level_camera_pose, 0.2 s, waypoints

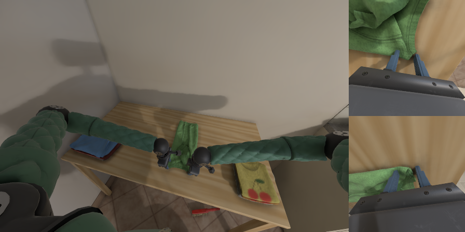R 99 739 348, -17 97 15, -26 10 -96, 44. L -41 740 383, 14 99 6, -26 10 -96, 39. Base. Camera 1556, 0 66 75, 100 0 0
R525685337483597515474510404044 L490685346514599506474510404039 B500500500

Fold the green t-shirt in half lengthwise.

R525685338483597515474510404035 L490686346514599507474510404031
